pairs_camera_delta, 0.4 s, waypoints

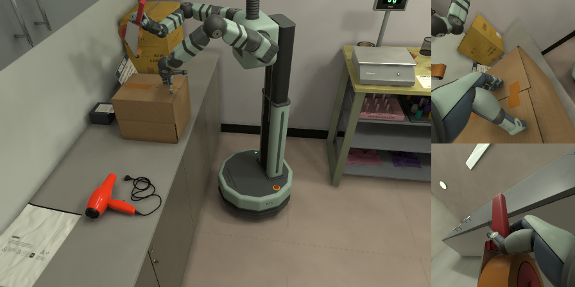R -375 -569 1543, -28 65 -70, -14 -75 -65, 0, tips 37 36 98, 14 51 105, 4 38 101, -10 40 99. L -228 -282 1643, 3 75 67, 24 64 -73, 81, tips 13 9 102, 18 -89 104, 3 -90 105, -11 -90 102. Base. Camera 1895, -4 -76 -64

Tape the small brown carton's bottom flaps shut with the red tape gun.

R: position x=+58 y=-53 z=+67 rotation rx=+3.0 ry=+0.3 rz=+0.5 grip=+1 thumb thumb_x=-15 thumb_y=+34 thumb_z=-25 index index_x=+3 index_y=-28 index_z=-15 middle middle_x=-1 middle_y=-7 middle_z=-5 ring ring_x=+0 ring_y=+0 ring_z=+0 | L: position x=+1 y=+5 z=+4 rotation rx=+0.6 ry=+0.1 rz=-0.2 grip=-10 thumb thumb_x=-1 thumb_y=-3 thumb_z=+1 index index_x=+0 index_y=+0 index_z=+0 middle middle_x=+0 middle_y=+3 middle_z=+0 ring ring_x=+0 ring_y=+0 ring_z=+0 | base forward=+0 left=+0 turn_left=+0.0
